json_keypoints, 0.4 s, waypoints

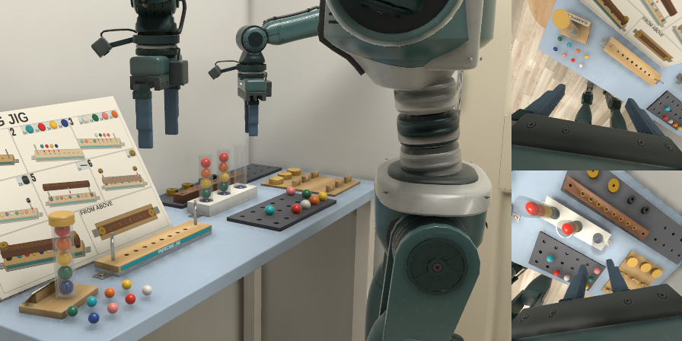R 364 -416 168, 0 0 -100, 39 -92 0, 35. L 399 122 250, 0 0 -100, 0 -100 0, 110. Base. Camera 48 1101 431, 19 -95 -23, -98 -20 0
{"right": {"points": [364.3, -415.3, 288.2, 353.6, -390.0, 168.1, 375.0, -441.1, 168.3]}, "left": {"points": [398.9, 122.1, 369.6, 399.0, 57.1, 249.6, 398.8, 187.1, 249.6]}, "base": [0.0, 0.0, 0.000]}

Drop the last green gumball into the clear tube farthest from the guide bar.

{"right": {"points": [232.1, -416.6, 194.0, 221.3, -391.2, 73.9, 242.6, -442.3, 74.0]}, "left": {"points": [398.5, 122.0, 369.8, 398.7, 57.0, 249.8, 398.5, 187.0, 249.8]}, "base": [-0.2, -0.1, 0.000]}
